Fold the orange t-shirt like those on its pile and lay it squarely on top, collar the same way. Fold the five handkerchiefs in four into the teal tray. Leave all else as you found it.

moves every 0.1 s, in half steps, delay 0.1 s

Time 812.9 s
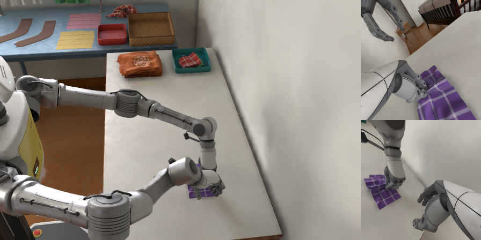C543 R532781453500600500587500549044t514521634i525581636m507581635r488581631e462696372 L535813496500600501489499599000t517459635i527447635m505446636r489449632e452747542

L494462503t503473489
L494462503t503473489
L492462501t503473489
L490462503t503473489
L490462503t503473489
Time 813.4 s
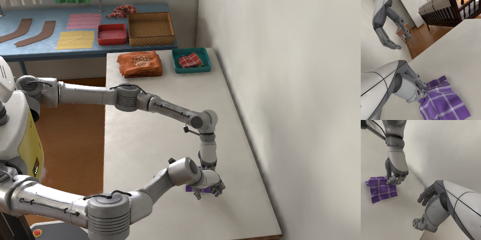C543 R532781453500600500587500549044t514521634i525581636m507581635r488581631e462696372 L534802497500600501489499599000t517459635i527447635m505446636r489449632e451743548

L490462503t503473489
L488464501t503473489e499480510
L488464501t503473489
L490462503498498500500t503473489
L490462503t503473489
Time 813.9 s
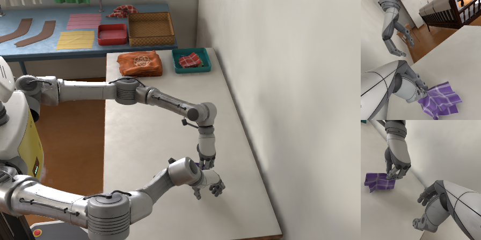C543 R532781453500600500587500549044t514521634i525581636m507581635r488581631e462696372 L532793497500600501489499599000t517459635i527447635m505446636r489449632e451739553

L488464503t503473489
L488466501t503473489
L488470503500498500500t503473489
L490476501t503473489
L492486501t503473489
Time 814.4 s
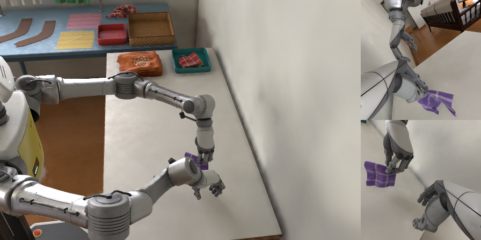C543 R532781453500600500587500549044t514521634i525581636m507581635r488581631e462696372 L530784497500600500487500599000t517459635i527447635m505446636r489449632e450736558

Lt503473489
Lt503473489
L498498500t503473489
Lt503473489
Lt503473489
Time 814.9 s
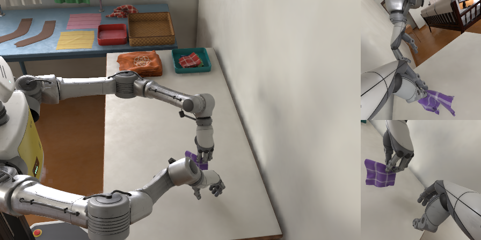C543 R532781453500600500587500549044t514521634i525581636m507581635r488581631e462696372 L530783497500600500487500599000t517459635i527447635m505446636r489449632e450735558

Lt503473489
Lt503473489
Lt503473489
Lt503473489
Lt503473489
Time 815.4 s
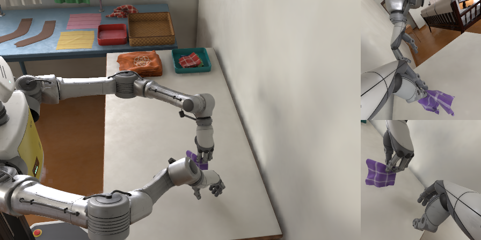C543 R532781453500600500587500549044t514521634i525581636m507581635r488581631e462696372 L530783497500600500487500599000t517459635i527447635m505446636r489449632e450735558

Lt503473489
Lt503473489
Lt503473489
Lt503473489
Lt503473489
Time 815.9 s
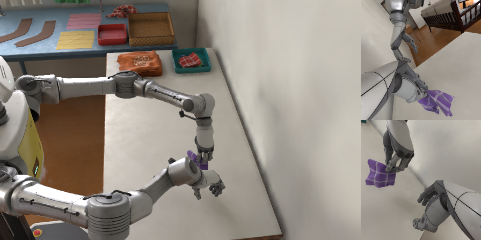C543 R532781453500600500587500549044t514521634i525581636m507581635r488581631e462696372 L530783497500600500487500599000t517459635i527447635m505446636r489449632e450735558

Lt503473489
Lt503473489
R499498504 L495496505500496500500t503473489
R497498508 L493492509498492500500t503473489
R497498512500498500500 L492488515494486501500t503473489
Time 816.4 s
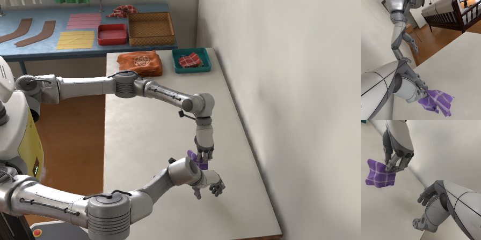C543 R532781454500600500587500549044t514521634i525581636m507581635r488581631e462697373 L530783498500600500485500599000t517459635i527447635m505446636r489449632e449735559

R498498516 L490486519494482503500t503473489
R498498518500498500500 L491486523494480503500t503473489
R496498517 L491486521494480503500t503473489
R496498517500498500500 L491486521492480501500t503473489e486498532
R498498516 L491486521492480501500t503473489
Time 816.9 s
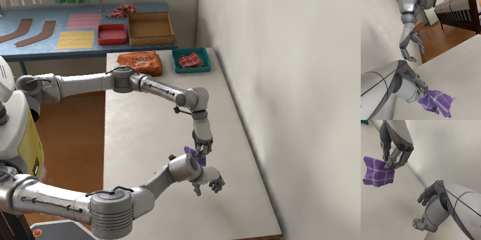C543 R532781458500600500586500551044t514521634i525581636m507581635r488581631e463697375 L528780503498600495468505595000t517459635i527447635m505446636r489449632e445736568

R498498518 L491486523494480503500t503473489
R498498516 L491488521494478503500t503473489
R498498516 L491490521494478503500t503473489
R498498516 L489490524494480503500t503473489
R496498517500498500500 L489488522494480501500t503473489
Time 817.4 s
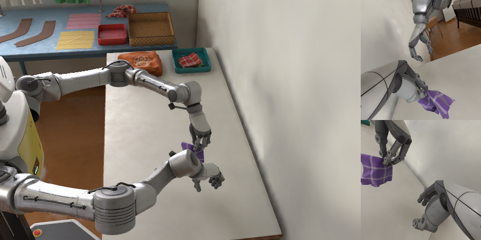C543 R532781462500600500586500551044t514521634i525581636m507581635r488581631e465697379 L526777509498599488450509586000t517459635i527447635m505446636r489449632e440736578

R496498517 L491488521494480501500t503473489
R498498516 L491490523494480503500t503473489
R498498516 L491490523496480502500t503473489
R496498517 L489490524496480500500t503473489
R496498515 L489490524496478500500t503473489
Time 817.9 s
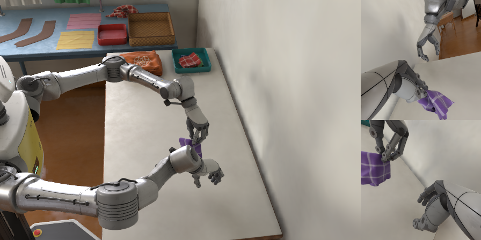C543 R532781467499600500585501552044t514521634i525581636m507581635r488581631e466698382 L524774515499599483434512574000t517459635i527447635m505446636r489449632e434735586

R498498514 L489490524496478502500t503473489
R498498514500498500500 L491490523496480502500t503473489
R498498516 L491492521496480500500t503473489
R498498516e507502521 L491492523496480500500t503473489
R496498515e504498520 L489492524496480502500t503474489
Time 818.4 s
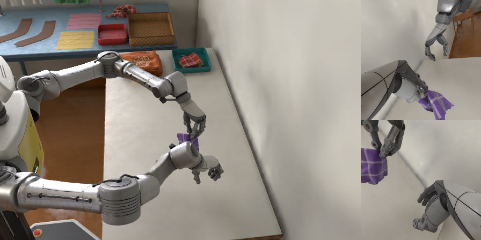C543 R532781472499600500585501553044t514521634i525581636m507581635r488581631e467698387 L522772522502598479419514557000t517459635i527447635m505447636r489449632e426735595

R496498515 L489492524496480502500t503474489
R498498514 L491492523496478502500t503474489
R498498514 L491492523496478502500t503474490e486494514
R498498514 L491494521496480502500t503474490
R498498516500498498500 L493492521496480502500t503474490
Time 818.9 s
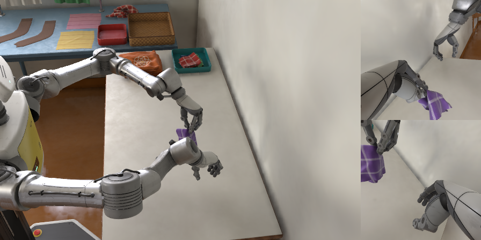C543 R532781476499600500585501553044t514521634i525581636m507581635r488581631e468698390 L520771529504597476410513541000t517459635i527447635m505447636r489449632e422734599

R496498517 L491492521498480502500t503474490
R496500515 L491494521499480504500t503474489
R498498514 L491496521497480504500t503474489
R498498514 L493494523497478504500t503474490
R498498514 L493494523499478504500t503474490
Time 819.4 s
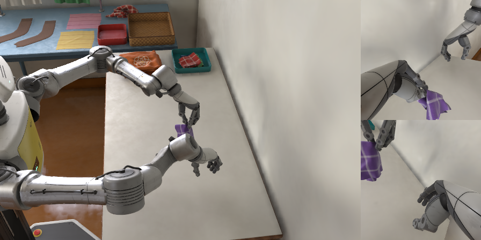C543 R532781481500600499585500553044t514521634i525581636m507581635r488581631e469699393 L518769535505596474403511522000t517458635i527447636m505447636r489449632e417734602

R498498514 L492494519499480504500t503474490
R498498514 L492494519497480504500t503474489
R496498515502498500500 L493494521496480502500t503474489
R497498512 L492496519498482502500t503474490
R497498508500500500500 L494496513500486502500t503474490
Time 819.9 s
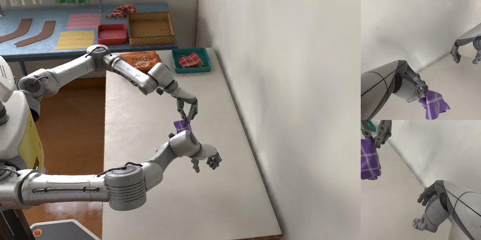C543 R532781485500600500584500554044t514521634i525581636m507581635r488581631e470699397 L517768541507596472400508502000t517458635i527446636m505447636r489449632e414734605

L497498506500492502500t503474490
L498498500t503474489
Lt503474489
Lt503474490
Lt503474490
Lt503474490
Lt503474489
L501498494t503474489
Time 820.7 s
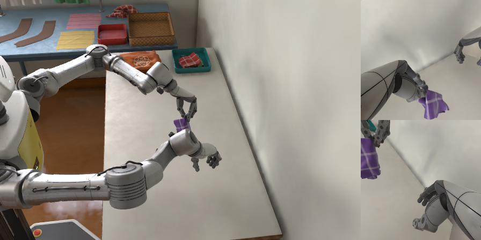C543 R532781486500600500584500554044t514521634i525581636m507581635r488581631e470699398 L516768543507596473400507497000t517458635i527446636m505446636r489449632e413734605

Lt503474489
Lt503474489
L498498498t503474490
Lt503474490
Lt503474490
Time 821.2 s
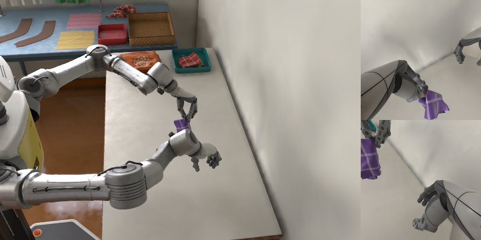C543 R532781486500600500584500554044t514521634i525581636m507581635r488581631e470699398 L517768542507596473400507497000t517458635i527446636m505446636r489449632e413734605

Lt503474489
Lt503474489m500509496
Lt503474489
Lt503474489
L498498498502500502500t503474489
L498498496506500503500t503474489
L499496494511500505500t503474489
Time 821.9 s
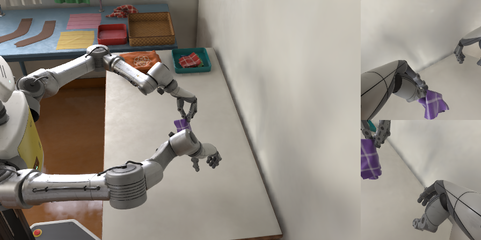C543 R532781486500600500584500554044t514521634i525581636m507581635r488581631e470699398 L517768543507596473400506497000t517458635i527446636m505447636r489449632e414734605

L499496494515500504500t503474489
L500496496517502506500t503474489
L498496496519502508500t503474489
L497496494519500508500t503474489
L499496494517500506500t503474489
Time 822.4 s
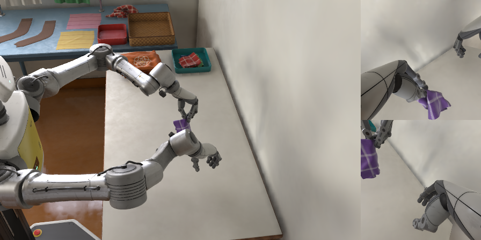C543 R532781486500600500584500554044t514521634i525581636m507581635r488581631e470699398 L517768542501599486400501499000t517458635i527446636m505447636r489449632e418731602

L500496496517500506500t503474489
L500498496517500508500t503474489
L499496494517502508500t503474489
L497496494517502506500t503474489
L497498494517500506500t503474489
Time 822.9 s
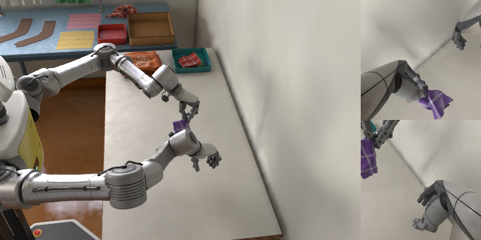C543 R532781486500600500584500554044t514521634i525581636m507581635r488581631e470699398 L517768542494600502400494499000t517458635i527446636m505447636r489449632e424727597

L500498496517500506500t503474489
L500496496519500508500t503474489
L499496494519500508500t503474489
L499498494515502506500t503474489
L498498496511502505500t503474489e516486484
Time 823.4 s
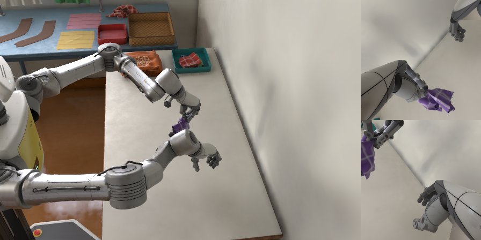C543 R532781486500600500584500554044t514521634i525581636m507581635r488581631e470699398 L517768542488598518401488497000t517458635i527446636m505447636r489449632e430724592

R498498498 L498496498506500501500t503474489
Lt503474489
L498498498502500500500t503474489
Lt503474489
Lt503474489
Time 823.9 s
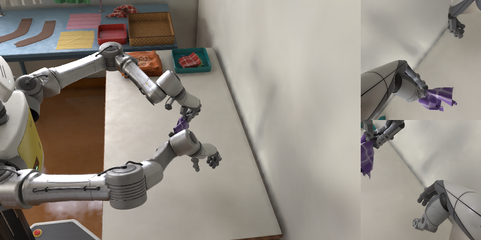C543 R532781486500600500584500554044t514521634i525581636m507581635r488581631e470699398 L517768542486596524401486497000t517458635i527446636m505447636r489449632e432722590

Lt503474489
Lt503474489
Lt503474489
Lt503474489 B500504500
Lt503474489 B500510500
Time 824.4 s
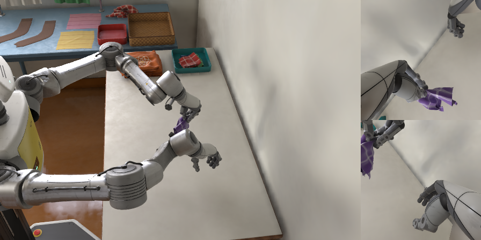C543 R532781486500600500584500554044t514521634i525581636m507581635r488581631e470699399 L517768542486596524401486497000t517458635i527446636m505447636r489449632e432722590

Lt503474489 B500516500
Lt503474489 B500522500
Lt503474489 B500529499
Lt503474489 B500534499
Lt503474489 B500539500
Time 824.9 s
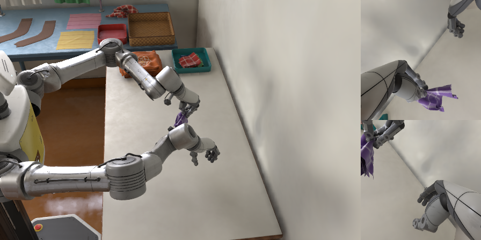C543 R531781496500600500584500554044t514521634i525581636m507581635r488581631e468699408 L515768551486596524401486497000t517458635i527446636m505447636r489449632e431722600

Lt503474489 B500544500
Lt503474489 B501549499
Lt503474489 B501554499
Lt503474489 B500558499
Lt503474489 B500562499
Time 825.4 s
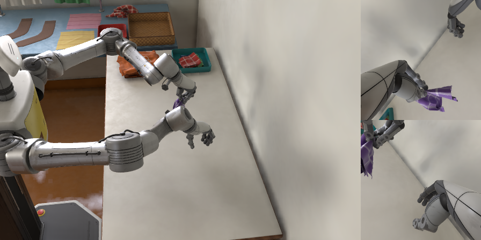C543 R527781520500600500584500554044t514521634i525581636m507581635r488581631e465699432 L512768576486596524401486498000t517458635i527446636m505447636r489449632e428722624

Lt503474489 B500565499
Lt503474489 B500567499
Lt503474489 B500569500
Lt503474489 B501571500
Lt503474489 B501572499
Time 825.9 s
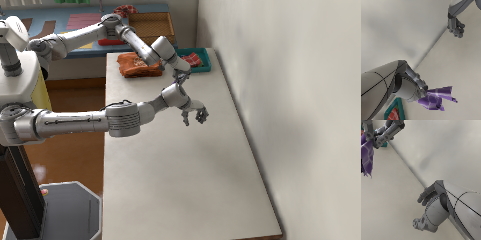C543 R522781559500600500585500553044t514521634i525581636m507581635r488581631e459699475 L507768615486596524401486498000t517458635i527446636m505447636r489449632e422722667

Lt503474489 B500573499
Lt503474489 B500572499
Lt503474489 B500572499
Lt503474489 B500571499
L498498498t503474489 B501569499
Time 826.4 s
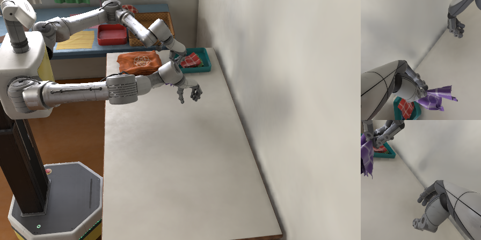C543 R517781594500600500585500553044t514521634i525581636m507581635r488581631e454699507 L502768650486596524401486498000t517458635i527446636m505447636r489449632e418722699

Lt503474489 B501567499
Lt503474489 B500565499
Lt503474489 B500562499
L496496497500500500500t503474489 B500558499
Lt503474489 B500554500
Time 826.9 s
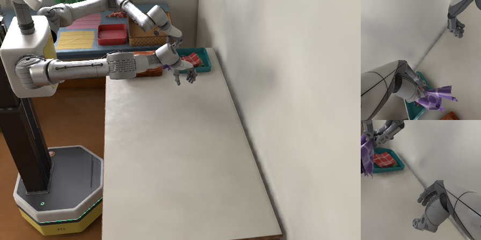C543 R513781630500600500585500553044t514521634i525581636m507581635r488581631e449699542 L498768686486596524401486499000t517458635i527446636m505447636r489449632e414722735

L500498496t503474489 B500550500
Lt503474489 B500545499
Lt503474489 B500540499
Lt503474489 B501534500
Lt503474489 B501529500
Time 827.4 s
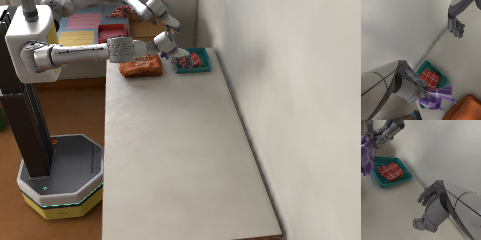C543 R509781656500600500585500553044t514521634i525581636m507581635r488581631e446699568 L495768712486596524401486499000t517458635i527446636m505447636r489449632e411722760

Lt503474489 B500523499
Lt503474489 B500517499
Lt503474489 B500511500
Lt503474489
Lt503474489
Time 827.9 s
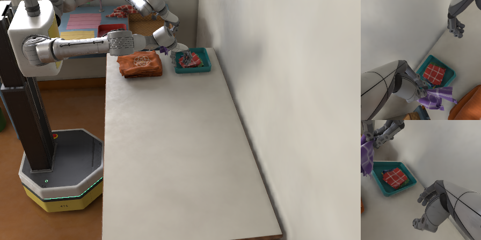C543 R508781667500600500585500552044t514521634i525581636m507581635r488581631e445699579 L494768723486596524401486499000t517458635i527446636m505447636r489449632e410722772

Lt503474489
Lt503474489
Lt503474489
Lt503474489
Lt503474489
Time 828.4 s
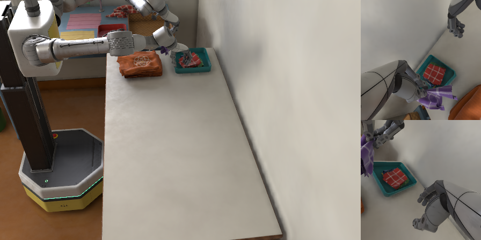C543 R508781667500600500585500552044t514521634i525581636m507581635r488581631e445699580 L494768723486596524401486499000t517458635i527446636m505447636r489449632e410722772

Lt503474489
Lt503474489
Lt503474489
Lt503474489
Lt503474489
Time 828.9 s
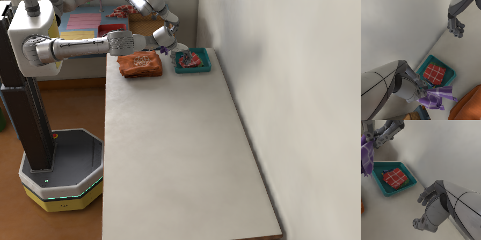C543 R508781667500600500585500552044t514521634i525581636m507581635r488581631e445699580 L494768723486596524401486499000t517458635i527446636m505447636r489449632e410722772

Lt503474489
L500500498500496500500t503474489
L504504500500492500500t503474489
L506508501500488500500t503474489
L510510503500484500500t503474489
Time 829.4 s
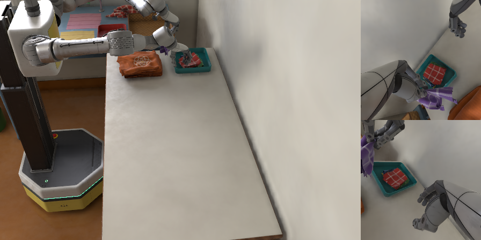C543 R508781667500600500585500552044t514521634i525581636m507581635r488581631e445699580 L494769723486596524401486496000t517458635i527446636m505447636r489449632e410722771

L512512503500484500500t503474489
L512514501500482498500t503474489
L512516501498482498500t503474489
L512516503498482500500t503474489
L512516503500482500500t503474489
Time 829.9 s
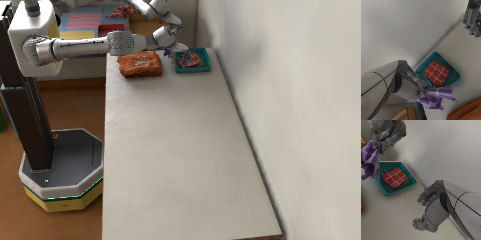C543 R508781667500600500585500552044t514521634i525581636m507581635r488581631e445699580 L498773724482596520403486481000t517458635i527446636m505447636r489449632e414725767

L514518502500484498500t503474489
L514518502500484498500t503474489
L514520502500484500500t503474489
L514522502500484500500t503474489
L514522502500484498500t503474489
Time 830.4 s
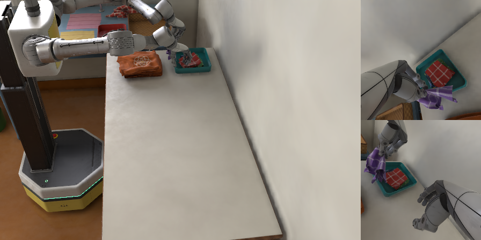C543 R508781667500600500585500552044t514521634i525581636m507581635r488581631e445699580 L502778725479597516407486465000t517458635i527446636m505447636r489449632e417729762

L516522502500484498500t503474489
L517522504500484498500t503474489
L516520502498488498500t503474489
L518518502498494498500t503474489
L518516502498496496500t503474489
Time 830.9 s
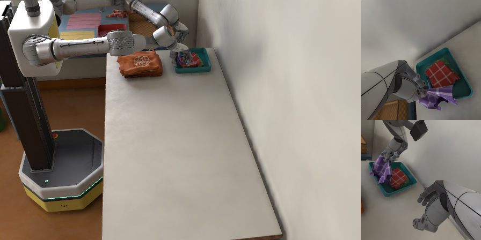C543 R508781667500600500585500552044t514521634i525581636m507581635r488581631e445699580 L508786726478597511413485452000t517458635i527446636m505447636r489449632e421733756

L519516504t503474489
L519516504498498496500t503474489
L519516504498496496500t503474489
L521516504t503474489
L520516502498500496500t503474489e511506476
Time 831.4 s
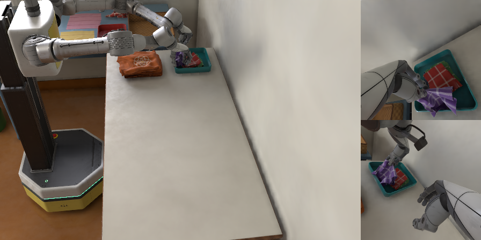C543 R508781667500600500585500552044t514521634i525581636m507581635r488581631e445699580 L514791727479597508415486450000t517458635i527446636m505447636r489449632e423736751

L518516502497500494500t503474489
L519514504499500494500t503474489
L519516504499500494500t503474489
L519516504497500494500t503474489
L519516504497498494500t503474489
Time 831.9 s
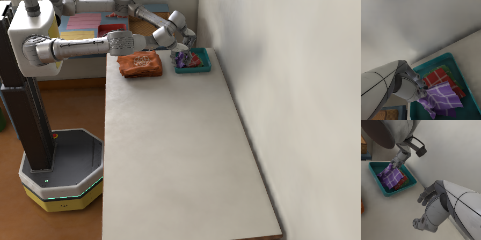C543 R508781667500600500585500552044t514521634i525581636m507581635r488581631e444699580 L520796728483598506414488450000t517458635i527446636m505447636r489449632e424738747

L521514504497500494500t503474489
L521514504499500494500t503474489
L519514504499500494500t503474489
L518516502497502494500t503474489
L519514504497502494500t503474489
